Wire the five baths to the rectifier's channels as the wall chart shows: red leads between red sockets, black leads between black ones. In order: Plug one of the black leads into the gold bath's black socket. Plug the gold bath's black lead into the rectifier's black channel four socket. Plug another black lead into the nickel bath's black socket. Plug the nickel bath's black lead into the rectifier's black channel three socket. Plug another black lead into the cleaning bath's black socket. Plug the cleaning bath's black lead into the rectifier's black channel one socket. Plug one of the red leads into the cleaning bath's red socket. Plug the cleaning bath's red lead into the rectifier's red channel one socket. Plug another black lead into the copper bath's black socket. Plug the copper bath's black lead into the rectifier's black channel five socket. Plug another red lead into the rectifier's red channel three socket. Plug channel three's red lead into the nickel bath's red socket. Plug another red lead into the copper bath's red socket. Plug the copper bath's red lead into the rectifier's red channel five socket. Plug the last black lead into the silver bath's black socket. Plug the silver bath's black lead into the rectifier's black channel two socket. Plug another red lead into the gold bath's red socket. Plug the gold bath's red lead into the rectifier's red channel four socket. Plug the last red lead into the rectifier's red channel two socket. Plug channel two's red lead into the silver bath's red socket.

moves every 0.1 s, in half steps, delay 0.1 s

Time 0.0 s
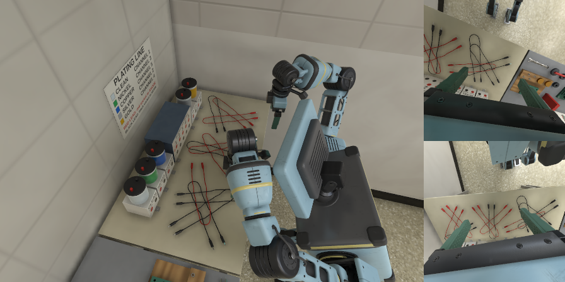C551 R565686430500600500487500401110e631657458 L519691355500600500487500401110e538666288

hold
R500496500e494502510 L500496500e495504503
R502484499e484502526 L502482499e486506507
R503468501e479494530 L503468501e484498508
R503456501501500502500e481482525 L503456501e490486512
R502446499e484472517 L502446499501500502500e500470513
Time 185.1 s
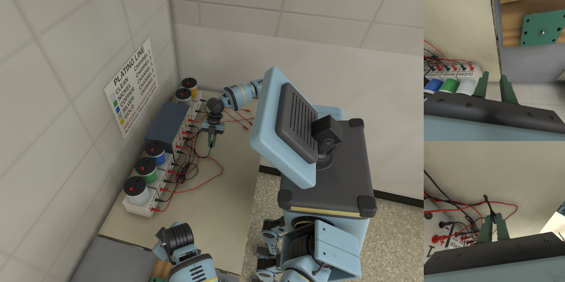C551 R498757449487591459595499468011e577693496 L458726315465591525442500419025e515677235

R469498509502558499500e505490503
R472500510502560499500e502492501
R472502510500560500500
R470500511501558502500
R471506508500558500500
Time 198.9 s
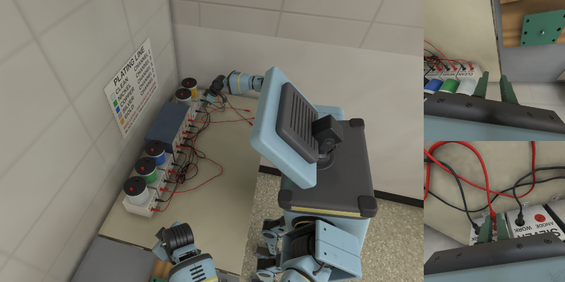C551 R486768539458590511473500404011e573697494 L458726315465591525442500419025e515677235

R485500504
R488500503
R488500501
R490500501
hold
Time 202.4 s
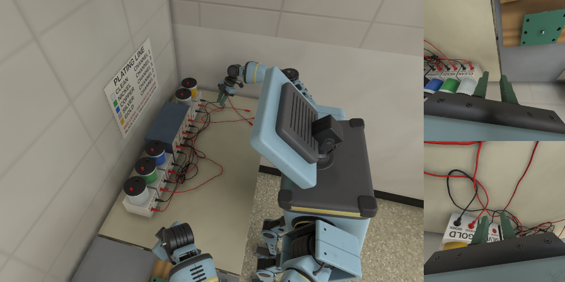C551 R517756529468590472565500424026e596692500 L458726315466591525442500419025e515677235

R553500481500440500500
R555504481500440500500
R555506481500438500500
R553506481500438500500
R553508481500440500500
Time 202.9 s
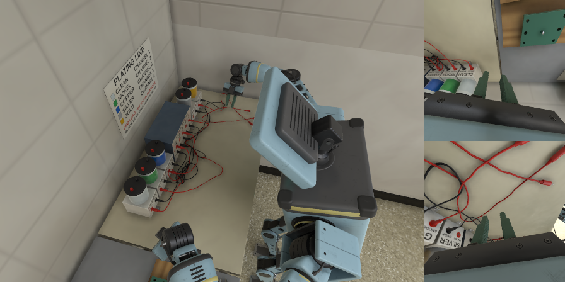C551 R530757525485590460594500466026e598693500 L458726315465591525442500419025e515677235

R550510480500440500500
R548510480500438500500e504494501
R547510481500438500500
R545510481502440499500
R545514481502440499500
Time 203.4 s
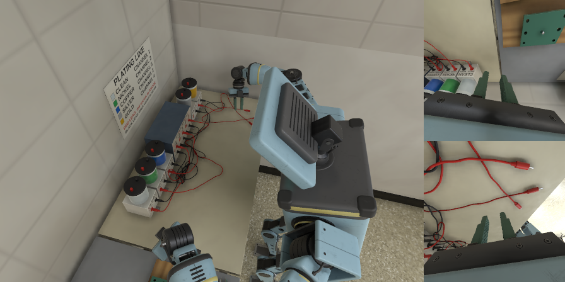C551 R543760519509591459597500522026e601692501 L458726315465591525442500419025e515677235

R547518481500440500500
R550522480500444500500
R553530475500458500500
R553538473500476500500
R534528482500490500500
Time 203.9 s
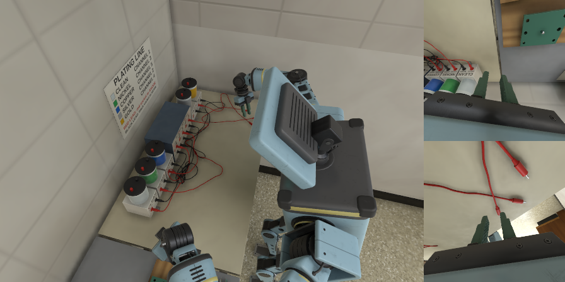C551 R557767513526591467579500561026e609693501 L458726315465591525442500419025e515677235

R514512492
R501504498
hold
hold
hold
R504516493
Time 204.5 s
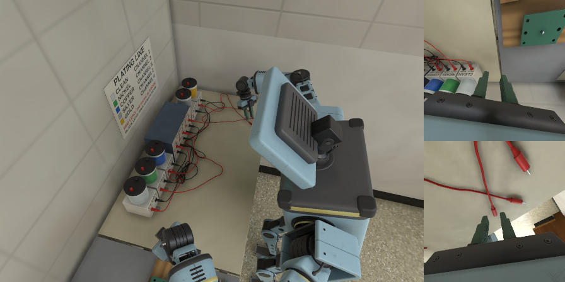C551 R559769512526591467578500562026e611693501 L458726315465591525442500419025e515677235

R510534485499498498500
R515542479
R514540482
R509528489
R503512495
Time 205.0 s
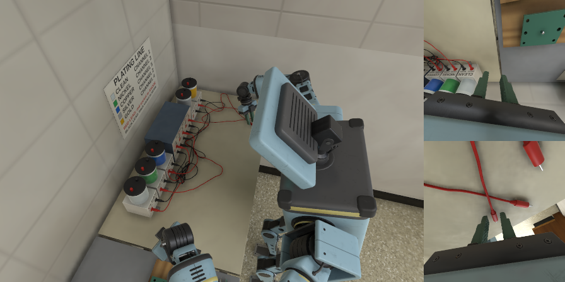C551 R562778508527590467578499563026e611694500 L458726315465591525442500419025e515677235

hold
hold
R501506498500500500475
hold
hold
hold
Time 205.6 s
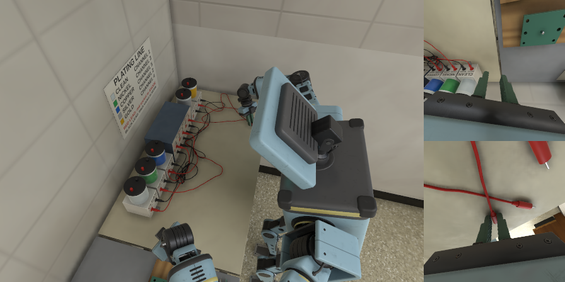C551 R561778507527591467578500563011e612694500 L458726315466591525442500419025e515677235

R498492501
R491466496
R468442490500508500500
R445432482500524500500
R436440479500538500500
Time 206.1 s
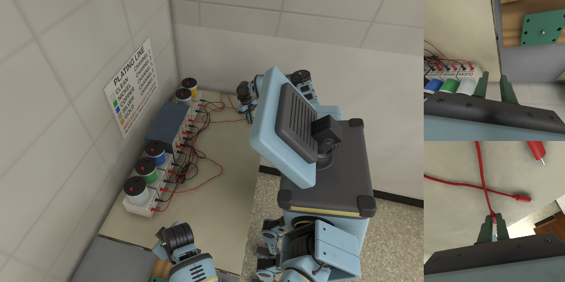C551 R557769506525591466581500559011e611693501 L458726315465590525442500419025e515677235

R440454479500548500500
R447466482498556501500e494488502
R450472483498558501500
R448474484500558500500
R447478482500556500500
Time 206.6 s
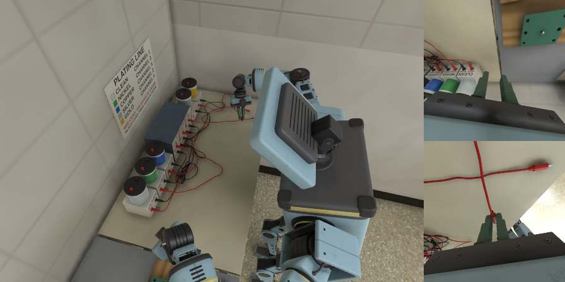C551 R540758500504591458600500509011e609691501 L458726315465591525442500419025e515677235

R445478482500556500500
R445480480500558500500
R443480481500558500500
R442482479500556500500
R440484479500556500500
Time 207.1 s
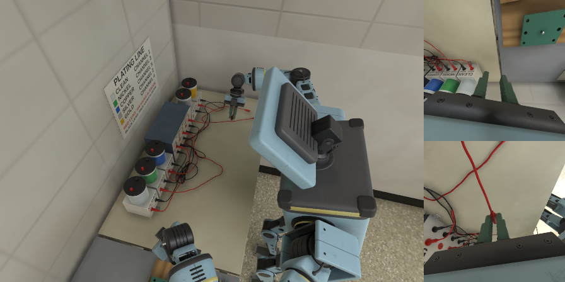C551 R526753496484591461593500462011e609690501 L458726315465591525442500419025e515677235

R440486479500558500500
R440486479500558500500
R440488479500556500500
R441492481501556502500e477490500
R443494481501558502500
